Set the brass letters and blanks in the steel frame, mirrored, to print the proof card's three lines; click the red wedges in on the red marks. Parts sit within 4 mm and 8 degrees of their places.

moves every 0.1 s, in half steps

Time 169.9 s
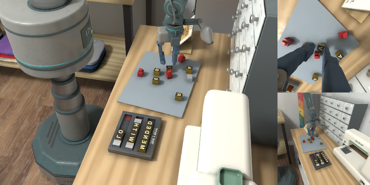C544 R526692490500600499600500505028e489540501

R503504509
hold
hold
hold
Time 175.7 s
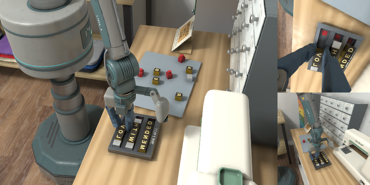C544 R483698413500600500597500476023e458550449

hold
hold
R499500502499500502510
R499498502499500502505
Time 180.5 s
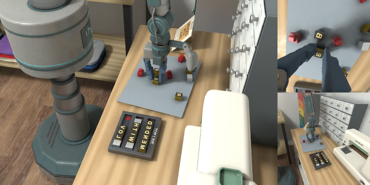C544 R513700473500600500594500467023e486545486

hold
hold
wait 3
R499486502
R499472502
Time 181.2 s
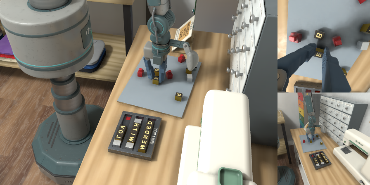C544 R513698473500600500594500467023e486544486

R498454503
R496444499
R492444487
R481458470
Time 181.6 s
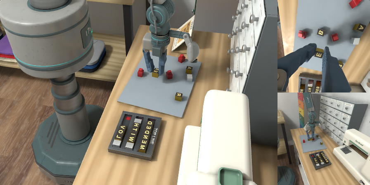C544 R512688471500600500594500467023e480536487

R468476444500498500500
R453490417499496502500
R440496393499494502500
R433498379498494499500
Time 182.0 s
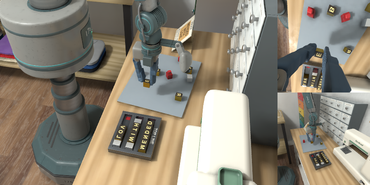C544 R502686452500600501596500471023e473534477

R427498373498494499500
R429498374497494501500
R434500387498494503500
R445502404
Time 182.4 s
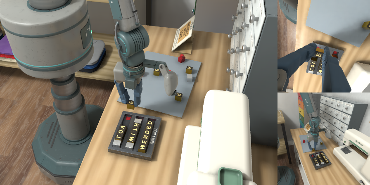C544 R489687427500600501597500475023e462537462

R460512431497498501500
R473522458497498501500
R489528480
R496528495
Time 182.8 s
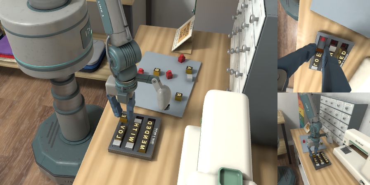C544 R485692419500600500597500475023e458542455

R500520500
R498512503
R499504502
hold
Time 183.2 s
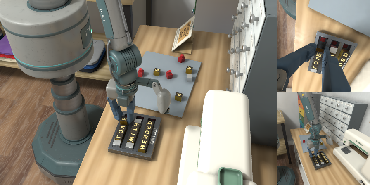C544 R485695419500600500597500475023e459545453

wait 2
R499498502
R497500498
R498504496
R497506498
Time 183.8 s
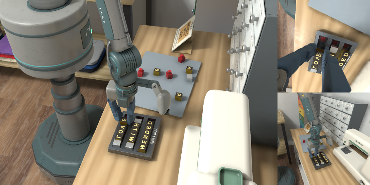C544 R484696418500600500597500475023e459546453

R497506501
R499506502
R500508500
R499508502
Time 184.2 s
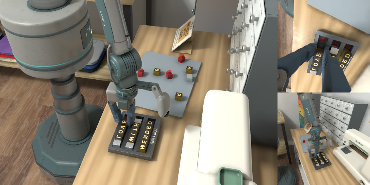C544 R484698418500600500597500475023e460548452

R499504502
R498500503
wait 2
R498500503500500500510
R498500503500500500505
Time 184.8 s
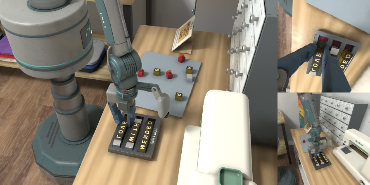C544 R485699418500600500597500475023e460548452

hold
hold
hold
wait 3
R498490503
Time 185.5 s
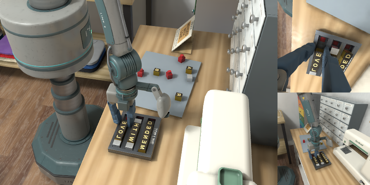C544 R484699418500600500597500475028e460549452

R498480503
R499466502
R501458503500498500500
R509460511500490500500
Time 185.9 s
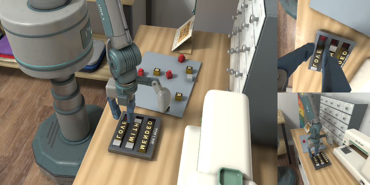C544 R485692418500600500597500477028e458544454

R520468524500480500500
R540482544500466500500
R558492561500450500500
R573498581500436500500
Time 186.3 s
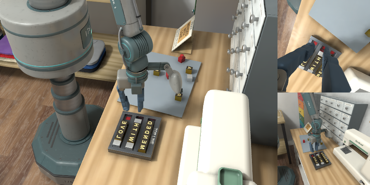C544 R494689428500600500600500506028e463541460

R582498592500426500500
R589496597500420500500
R592496596501420498500
R589498597503420499500
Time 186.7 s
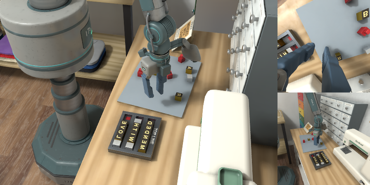C544 R513689448500600499581501559028e475540473

R589498597503422499500
R590498598501422498500
R590500595501422498500
R582504590501426498500
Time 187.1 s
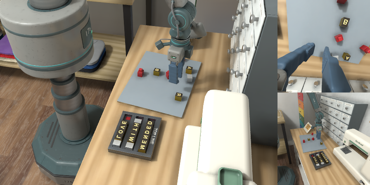C544 R531690468500600500536501593028e485543487

R571508577501436498500
R553510558501452498500
R536510539501468498500
R519506522501484498500
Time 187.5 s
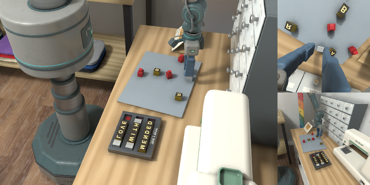C544 R541692479500600500504500600028e491547495

R506502509
R500500500500500500500
hold
R499498502
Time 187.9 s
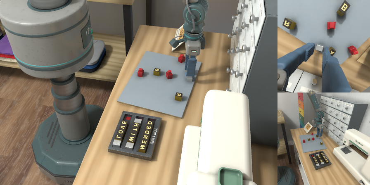C544 R542693479500600500504500600028e492548496

hold
hold
R493500500
R487506501
R489516502
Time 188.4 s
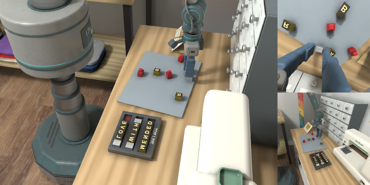C544 R540694479500600500504500600028e492548496

R494526501
R497528501
R499524502
R497514501
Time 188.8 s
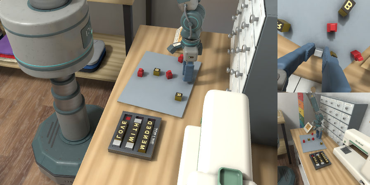C544 R540700479500600500504500600028e494553495

R498506499
R498500499
hold
R499498502
hold
R499498502500502500472
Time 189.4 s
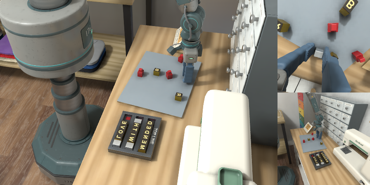C544 R540701479500600500504500600028e495554494

hold
hold
hold
hold
hold
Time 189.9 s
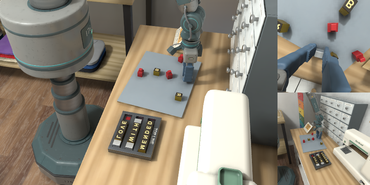C544 R540701479500600500505500600022e495554494

R499486502
R497472501
R497452501
R496442499
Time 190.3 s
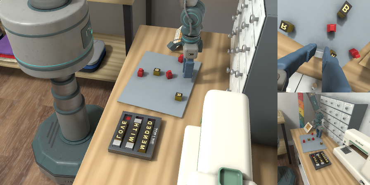C544 R540694479500600500504500600022e493550495

R490446493500508500500
R476460481500520500500
R460476463500536500500
R444490444500552500500
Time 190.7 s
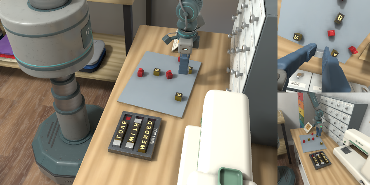C544 R534687473500600500523500597022e488542493

R426498428500566500500
R416498418500576500500
R411496415500580500500
R409498414500580500500
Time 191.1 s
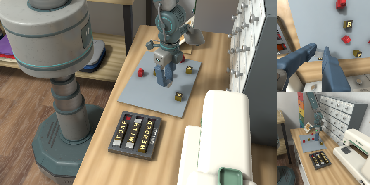C544 R517687456501600501571499570022e480539481

R411498415499580502500
R411496415499582502500
R411496415499582502500
R412498416497578501500
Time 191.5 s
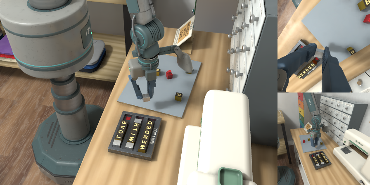C544 R499687437501600501598499518022e469538468

R421500424497570501500
R432504437499560502500
R451512454499544502500
R469522471499528502500
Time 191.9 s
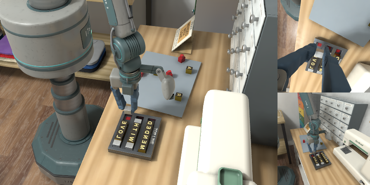C544 R487690425500600501598500479022e460539459

R485528487497512501500
R495530497
R499520502
R501512503500500500500
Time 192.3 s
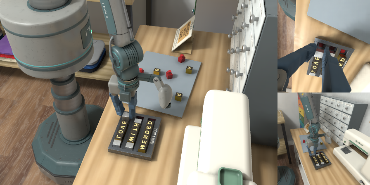C544 R486695424500600500597500476022e461544455

hold
R499500502
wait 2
R497498501
R497500498
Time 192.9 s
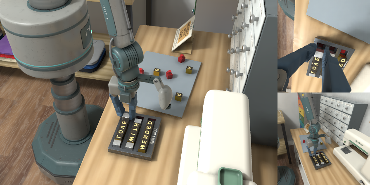C544 R486696424500600500597500476022e461545455

R496504495
R497506498
R497506501
R499504502
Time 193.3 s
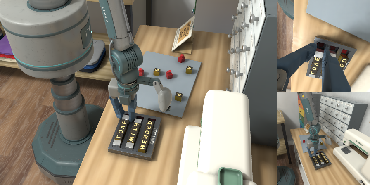C544 R486698423500600500597500476022e461546454

R499504502
R499504502
R499504502
hold
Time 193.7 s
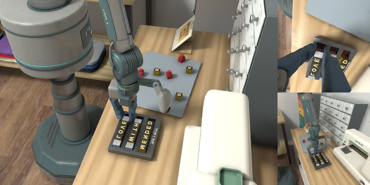C544 R486699423500600500597500476022e461547454

hold
R499498502500500500510
R499498502500500500505
hold
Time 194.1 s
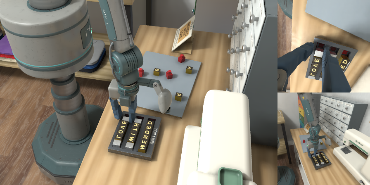C544 R486699423500600500597500476028e461547453

hold
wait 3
R499490502
R499478502
R498464503
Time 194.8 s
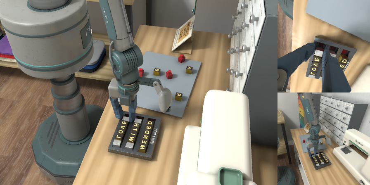C544 R486697423500600500597500476027e461546454

R497458505498498499500
R500462514500492500500
R506470531500482500500
R512482554500464500500
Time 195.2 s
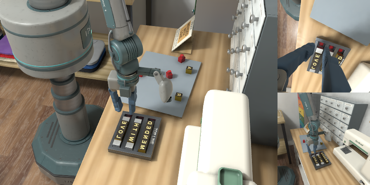C544 R486690425501600500598499482027e460540458

R515492578500448500500
R520496598500436500500
R521498614500426500500
R522498620500422500500
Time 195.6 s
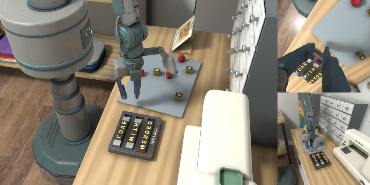C544 R490689444501600500596500526027e466535468

R523498622502420501500
R524500621502420501500
R524500618500422500500
R522504610500428500500
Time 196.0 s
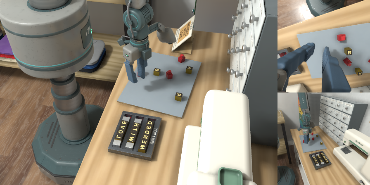C544 R495689469500600499566500575027e474533482

R518508597502436501500
R512512574503452499500
R509512550503468499500
R504508527500484500500
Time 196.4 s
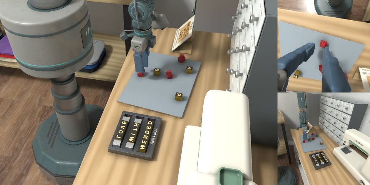C544 R497692485500600500534500594027e481534492

R502504511
R498500503501500498500
hold
hold
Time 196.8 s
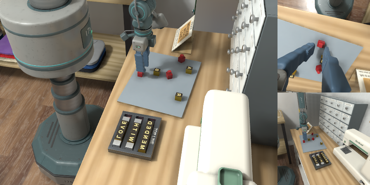C544 R498693486500600500532500595027e482534493

hold
R501514503
R501530503
R499534502
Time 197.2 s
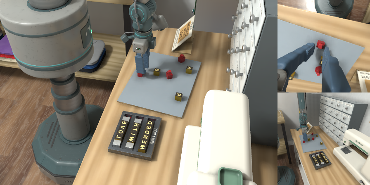C544 R498696487500600500532500595027e484537492

R500526500500498500500
R498514499
R497508501500500500500
R497502501
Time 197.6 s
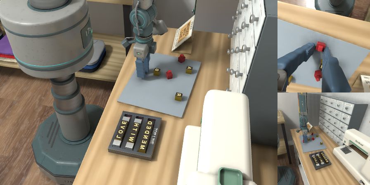C544 R498700486500600500532500595027e486541491

hold
hold
R497498501500500500472
hold
hold
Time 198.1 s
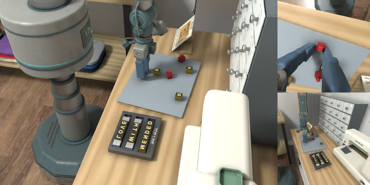C544 R498700486500600500532500595027e486542491

hold
hold
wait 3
R498486503
R498472503
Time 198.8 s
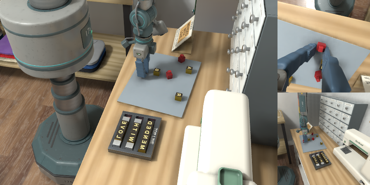C544 R498700486500600500532500595022e486541491

R499454502
R498444499500498500500
R499446484500488500500
R499460466500472500500
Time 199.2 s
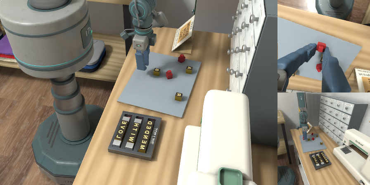C544 R498690485500600500528500596022e479532493

R501478435500450500500
R504490406499430502500
R504498381499410502500
R504498367497398501500
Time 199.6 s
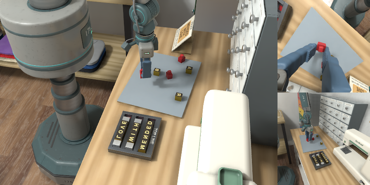C544 R499687467500600501480499598022e474532482

R505498358497390501500
R503498357497390501500
R504500370497398501500
R502502387496412499500
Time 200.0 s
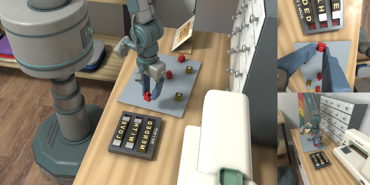C544 R501687438500600502417499556022e468538467

R502512419496436499500
R502520448496458499500
R501528474497478501500
R500530493
